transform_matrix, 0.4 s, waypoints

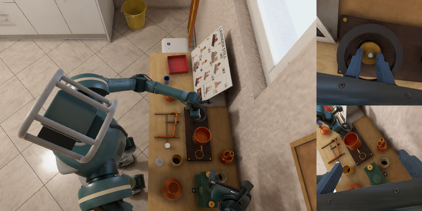R 488 -289 407, 41 53 -74, 78 -62 0, 110. L 569 95 65, 23 -8 -97, -35 -94 0, 26. Base. Camera 225 -287 1233, 11 39 -91, 96 -29 -1
right matrix: 0.462 0.785 0.414 0.488 0.580 -0.620 0.529 -0.289 0.671 -0.004 -0.741 0.407; gripper: 0.110
left matrix: 0.906 -0.354 0.233 0.569 -0.343 -0.935 -0.085 0.095 0.248 -0.003 -0.969 0.065; gripper: 0.026
base: 0.000 0.000 0.000

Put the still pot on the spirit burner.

right matrix: 0.461 0.785 0.414 0.487 0.580 -0.620 0.529 -0.289 0.672 -0.004 -0.741 0.408
left matrix: 0.898 -0.369 0.239 0.551 -0.356 -0.929 -0.097 0.095 0.258 0.002 -0.966 0.123; gripper: 0.066
